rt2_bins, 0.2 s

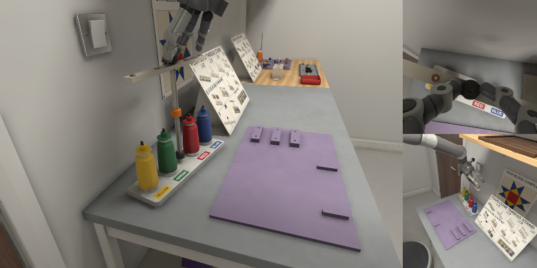R 791 -44 326, 51 7 -86, 12 -99 -1, 24, tips 0 -24 178, 30 126 155, 0 24 179, -30 126 155. Base. Camera 511 503 404, 33 -83 -44, -94 -35 -4

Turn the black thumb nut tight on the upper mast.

0 128 129 128 127 127 80 239 128 128 128 128 128 128 128 128 128 128 128 128 128 128 128
